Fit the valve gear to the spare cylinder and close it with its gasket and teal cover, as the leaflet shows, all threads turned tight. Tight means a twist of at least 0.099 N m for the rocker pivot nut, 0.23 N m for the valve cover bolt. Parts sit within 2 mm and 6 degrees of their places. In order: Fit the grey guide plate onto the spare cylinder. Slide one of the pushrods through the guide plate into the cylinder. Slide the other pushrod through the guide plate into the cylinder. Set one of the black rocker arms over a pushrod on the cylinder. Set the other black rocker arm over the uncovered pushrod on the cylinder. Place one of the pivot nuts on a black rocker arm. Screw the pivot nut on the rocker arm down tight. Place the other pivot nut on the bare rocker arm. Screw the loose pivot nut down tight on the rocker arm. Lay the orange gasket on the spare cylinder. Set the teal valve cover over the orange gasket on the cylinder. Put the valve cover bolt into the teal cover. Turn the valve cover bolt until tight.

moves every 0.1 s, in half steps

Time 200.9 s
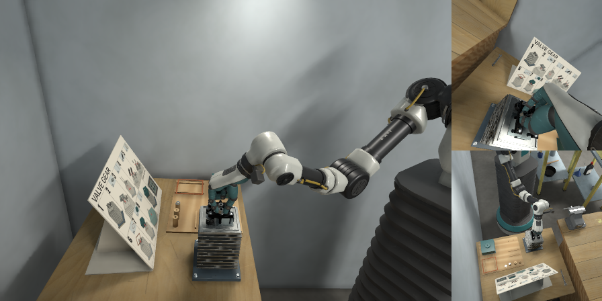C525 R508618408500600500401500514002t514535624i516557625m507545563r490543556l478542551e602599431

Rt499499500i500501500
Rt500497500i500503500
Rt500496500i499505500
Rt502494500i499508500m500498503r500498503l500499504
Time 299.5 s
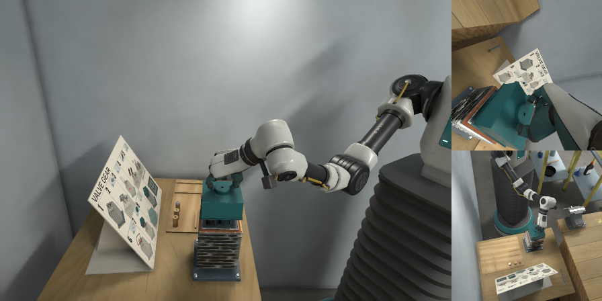C525 R507603412497590544400500493024t515519624i515573625m506545563r490542556l478542551e597592425

hold
hold
hold
hold
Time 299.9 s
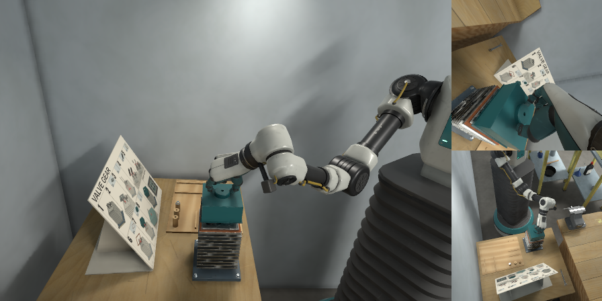C525 R507605412497590544400500493024t515519624i515573625m506545563r490542556l478542551e598593425

R502496499
R504500499501500502500
R506506498501500504500
R509512495504500505500
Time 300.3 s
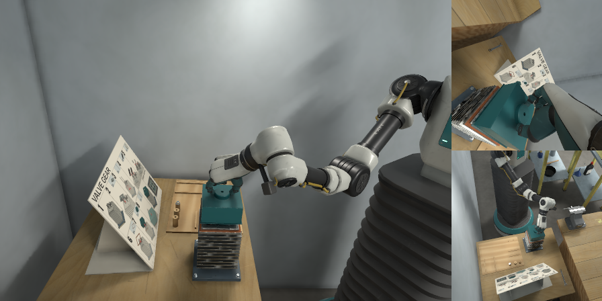C525 R508606412496590544400499493024t515519624i515573625m506545563r490542556l478542551e599593425

R509514495504500505500
R509514495504500505500
R506510498
R504508499501502502500
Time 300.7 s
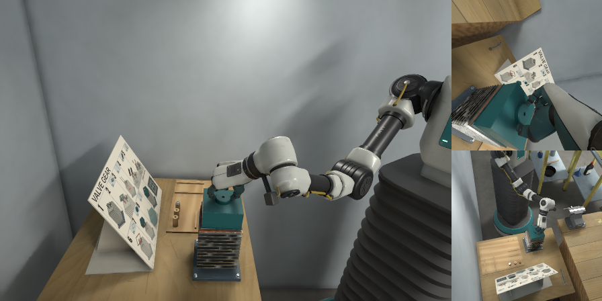C525 R509610411494588546400496493024t515519624i515573625m506545563r490542556l478542551e601596425

R503504501
R503504501
hold
R501496502
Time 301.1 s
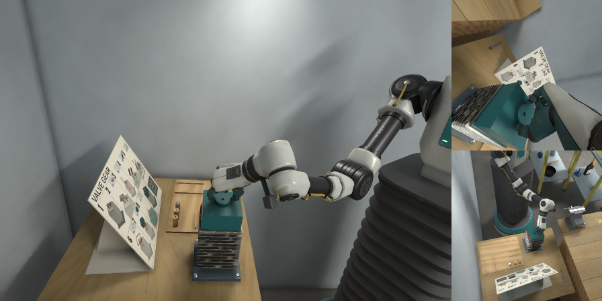C525 R508611412494588546400496494024t515519624i515573625m506545563r490542556l478542551e602596425

R499494503
R499494503
R501494502
R501496502497500499500
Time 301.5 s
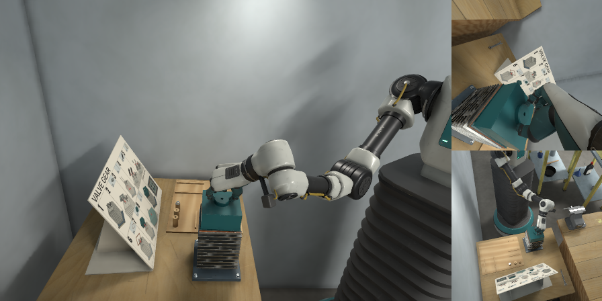C525 R508611412494588546400496494024t514519624i515573625m506545563r490542556l478542551e601596426

R501496502497500497500
R500496500497500497500
R500496500497500497500
R502498499
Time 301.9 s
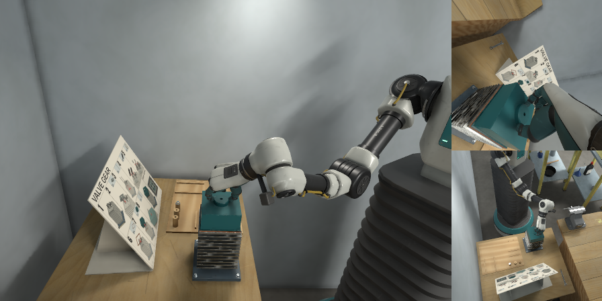C525 R507612413496590544400499494024t514519624i515573625m506545563r490542556l478542551e600595426

R504498499497498499500
R504498499
R504496500500500500500
hold
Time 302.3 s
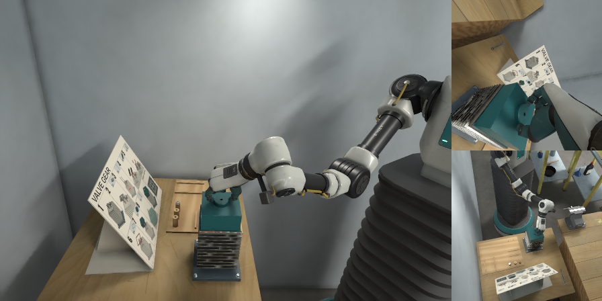C525 R507612413497590543400499494024t514519624i515573625m506545563r490542556l478542551e600596427

R504496499
hold
R502496499t501507499i501493499
Rt501500500i501500500
Rt500498500i500502500
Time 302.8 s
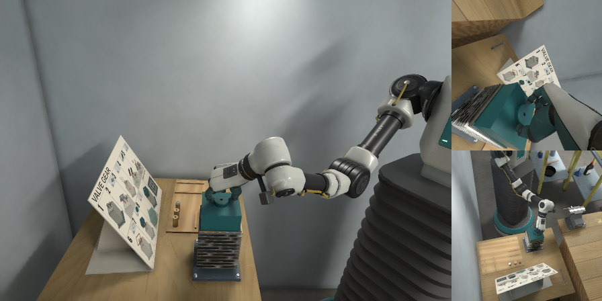C525 R507613413497590543400499494026t515518625i516574625m506545563r490542556l478542551e600596427

Rt500496500i500504500
Rt500493500i500507500m500499503r500499502l500499501
Rm500499507r500497503l500500503
Rt500497500m500498507r500499506l500499503
